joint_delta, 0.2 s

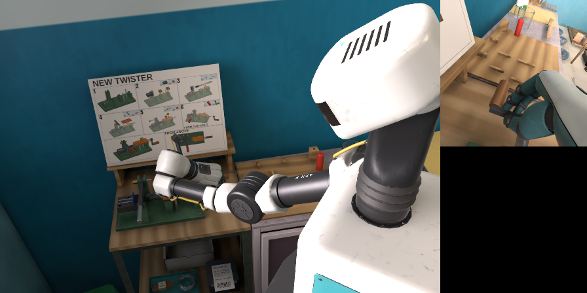R joints 49 0 31 -41 -100 147, 546 -373 82, 19 -33 -93, -77 -63 7, 2, tips 15 38 124, 24 55 126, 4 55 125, -10 43 56, -22 42 51. Torso joints 461. Base. Camera -39 363 911, 48 -65 -59, -83 -55 -7

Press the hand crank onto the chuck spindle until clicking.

R502500497500501501498t503527488i496486494m501488493r500500500l501499501 B500500500
